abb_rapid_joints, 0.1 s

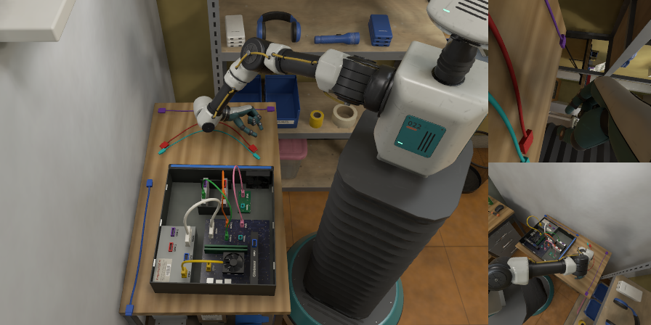R joints -52 66 66 109 -99 123, -106 -507 57, 5 81 -58, -99 10 6, 12, tips 15 28 125, 15 65 126, 7 43 74, -10 40 66, -22 39 60. Torso joints 445. Base. Camera 790 -57 1215, -52 -29 -81, -49 87 0
MoveAbsJ [-51.6,65.9,65.5,109.1,-99.2,122.6], vmax, fine, tool0;
g_MoveTo 11.6;
Set_thumb [15.0,27.7,124.6];
Set_index [15.4,65.2,125.7];
Set_middle [6.7,43.3,74.5];
Set_ring [-9.8,40.1,65.9];
Set_little [-21.5,39.1,59.8];
Set_torso [445.4];
Set_base [0.0,0.0,0.0];

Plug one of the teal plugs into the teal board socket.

MoveAbsJ [-52.6,69.5,65.6,119.0,-98.4,125.5], vmax, fine, tool0;
g_MoveTo 11.7;
Set_thumb [15.2,28.2,124.5];
Set_index [15.4,65.5,125.7];
Set_middle [6.6,43.2,74.5];
Set_ring [-9.9,40.2,65.8];
Set_little [-21.3,39.1,60.1];
